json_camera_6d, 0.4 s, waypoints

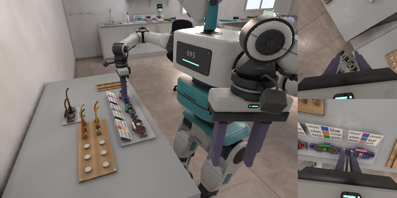R -141 -30 1037, 4 88 48, -33 -44 83, 18. L 184 134 396, 3 88 48, -100 0 6, 60. Base. Camera 534, -3 -88 -48
{"right": {"position": [-0.141, -0.030, 1.037], "rotation": [-0.942, 0.191, -0.277, -0.334, -0.442, 0.833], "gripper": 0.018}, "left": {"position": [0.184, 0.134, 0.396], "rotation": [-0.049, 0.478, -0.877, -0.998, 0.003, 0.057], "gripper": 0.060}, "base": [0.000, 0.000, 0.000]}

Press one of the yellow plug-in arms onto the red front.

{"right": {"position": [-0.162, -0.033, 1.020], "rotation": [-0.942, 0.190, -0.277, -0.334, -0.442, 0.833], "gripper": 0.018}, "left": {"position": [0.184, 0.134, 0.396], "rotation": [-0.049, 0.479, -0.877, -0.998, 0.003, 0.057], "gripper": 0.060}, "base": [0.000, 0.000, 0.000]}
